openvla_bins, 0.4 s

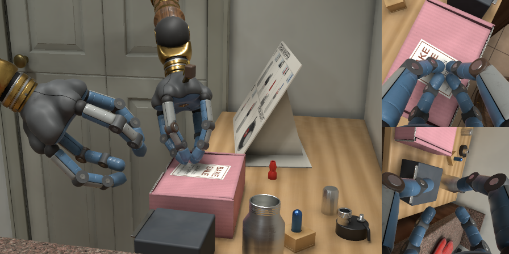R -108 48 853, 81 52 29, 51 -35 -79, 60, tips 0 -40 179, 40 0 179, 0 40 179, -40 0 179. L -2 57 1086, 14 95 -28, -55 -16 -82, 12, tips 0 15 179, 16 0 179, -1 -16 180, -16 -1 180. Base. Camera 494, 0 -95 -30

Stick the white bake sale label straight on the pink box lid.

128 128 128 128 128 128 79 128 128 128 128 128 128 128 128 128 128 128 128 119 143 135 128 128 128 13 128 128 128 128 128 128 128 128 128 129 128 127 128 128 128
